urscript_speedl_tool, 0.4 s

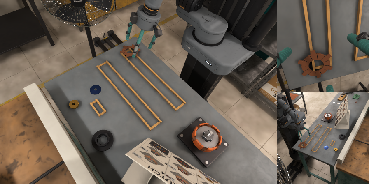R 14 666 661, -24 97 -8, -23 -14 -96, 124. Base. Camera 752, 3 85 52, 100 -3 0

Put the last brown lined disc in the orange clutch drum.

speedl(in_tool([-0.086, -0.113, 0.071, 0.01, 0.54, 0.14]), a=5)
rq_move(9)
set_base([0.000, 0.000, 0.000])
